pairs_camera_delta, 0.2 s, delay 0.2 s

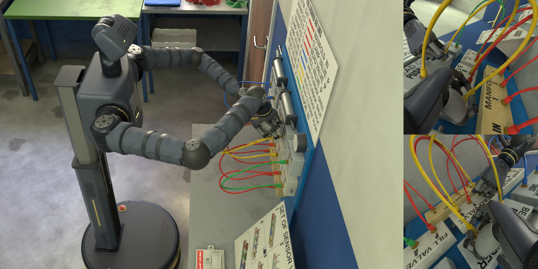R 279 17 1510, 56 81 17, -2 -19 98, 3, tips 18 34 106, 19 58 108, 6 46 63, -10 43 55, -22 42 50. L 275 22 1680, 56 82 15, 2 -20 98, 2, tips 18 -34 106, 19 -58 107, 6 -45 62, -10 -43 55, -22 -42 51. Base. Camera 2197, 1 -73 -68

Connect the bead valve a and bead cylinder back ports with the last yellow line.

R: position x=+4 y=-4 z=-1 rotation rx=+0.5 ry=+1.5 rz=-7.9 grip=-3 thumb thumb_x=+1 thumb_y=+8 thumb_z=-4 index index_x=+1 index_y=-10 index_z=-7 middle middle_x=+0 middle_y=+0 middle_z=+0 ring ring_x=+0 ring_y=+0 ring_z=+0 little little_x=+0 little_y=+0 little_z=+0 | L: position x=+6 y=-8 z=-1 rotation rx=-0.2 ry=+1.1 rz=-7.9 grip=-2 thumb thumb_x=+1 thumb_y=-11 thumb_z=-5 index index_x=+3 index_y=+11 index_z=-7 middle middle_x=+0 middle_y=+0 middle_z=+0 ring ring_x=+0 ring_y=+0 ring_z=+0 little little_x=+1 little_y=+0 little_z=-1 | base forward=+0 left=+0 turn_left=+0.0
